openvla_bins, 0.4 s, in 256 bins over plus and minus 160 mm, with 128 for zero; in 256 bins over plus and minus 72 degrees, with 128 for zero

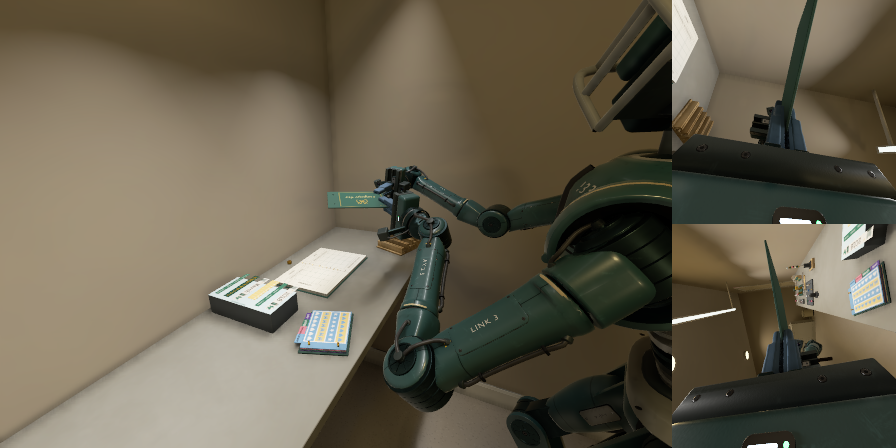R 124 -90 897, -63 33 -70, -1 90 43, 2. L 130 -60 836, -41 -40 82, 0 -90 -44, 3. Base. Camera 510, -5 -95 -31

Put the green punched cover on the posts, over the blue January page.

128 128 128 128 128 129 52 128 128 128 128 128 128 1 128 128 128
